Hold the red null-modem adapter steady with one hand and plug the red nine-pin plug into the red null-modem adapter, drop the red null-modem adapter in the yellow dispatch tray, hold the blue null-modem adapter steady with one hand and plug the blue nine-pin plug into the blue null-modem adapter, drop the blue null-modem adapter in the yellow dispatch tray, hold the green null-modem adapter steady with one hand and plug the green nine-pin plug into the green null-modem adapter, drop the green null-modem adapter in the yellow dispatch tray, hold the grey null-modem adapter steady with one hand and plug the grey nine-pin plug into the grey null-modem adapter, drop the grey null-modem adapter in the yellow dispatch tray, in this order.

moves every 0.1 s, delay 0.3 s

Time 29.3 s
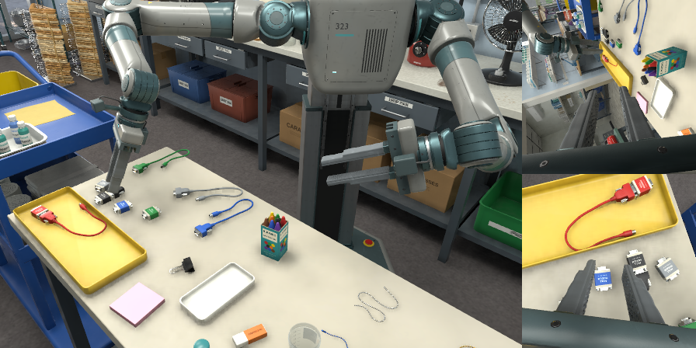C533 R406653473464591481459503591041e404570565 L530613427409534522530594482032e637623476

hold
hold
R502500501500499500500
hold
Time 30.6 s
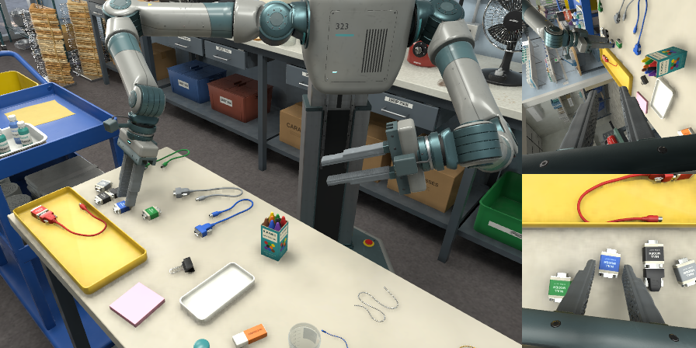C533 R411666474471593477439500579041e404571564 L530613427409534522530594482032e637623476

hold
hold
R501499501500500500460
hold
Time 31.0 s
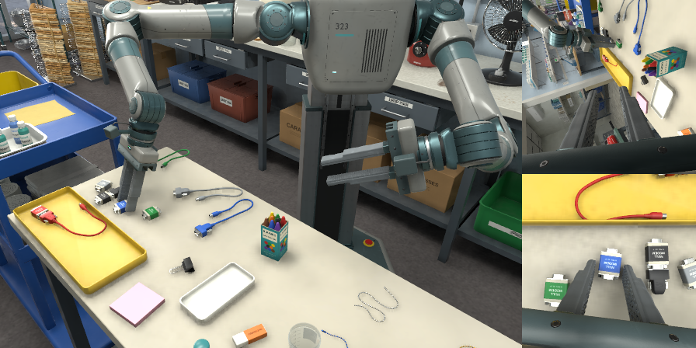C533 R411669474470593477439500580041e404573563 L530613427409534522530594482032e637623476

hold
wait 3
R501482500500497499500 L501499500499497500500
R502465500501492498500 L501500499499493500500
R505446499501486496500 L501500498498488500500
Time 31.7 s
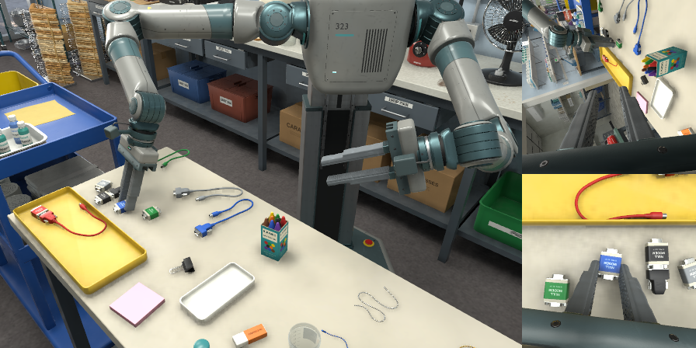C533 R411669474470593477439500580030e404573563 L530613427409534522530594482032e637623476

R510437498501480495500 L501500498498486500500
R521440494501477494500 L502499498499486500500
R532448488501475493500 L501499498499488500500
R545460481500474493500
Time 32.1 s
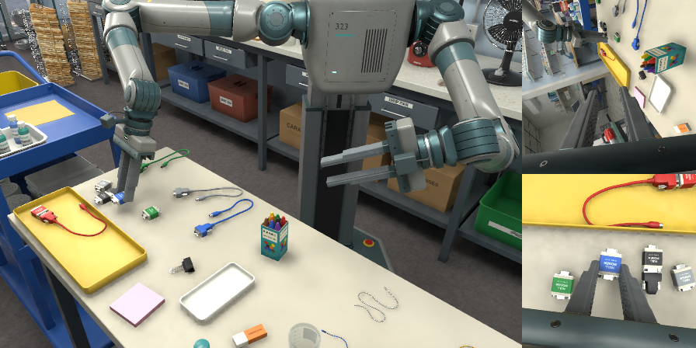C533 R411659473474594476433501574030e404568565 L530613426407534515532593483032e639625477

R555469476499473493500
R563475472498473494500
R569479471497473494500
R571481470496474494500 L502498501
